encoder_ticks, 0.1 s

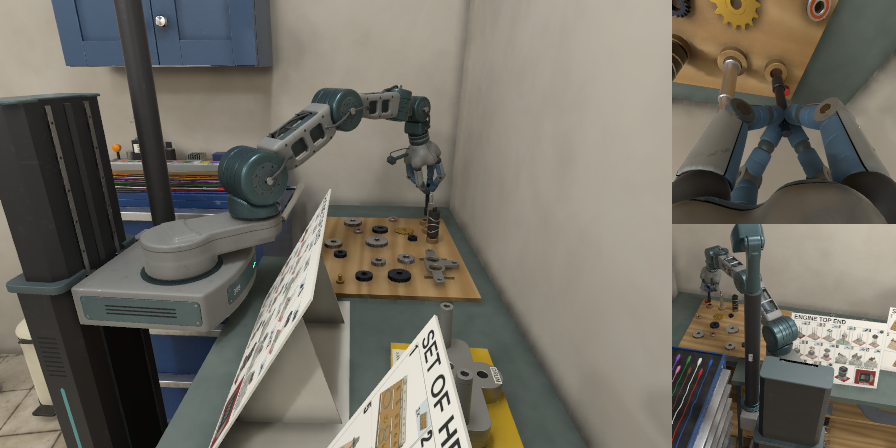R joints -41 -7 56 45 1 59 -18, 603 563 942, 24 25 -94, 39 86 33, 9, tips 0 -13 157, 14 0 157, 0 15 157, -13 0 157. Torso joints 573. Base. Camera 447 -700 1292, -10 93 -36, 99 11 0
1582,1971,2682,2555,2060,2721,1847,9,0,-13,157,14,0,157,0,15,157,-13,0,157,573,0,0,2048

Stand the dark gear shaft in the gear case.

1613,1941,2562,2732,2061,2663,1851,0,0,3,148,-9,0,143,0,-9,143,9,0,143,573,0,0,2048
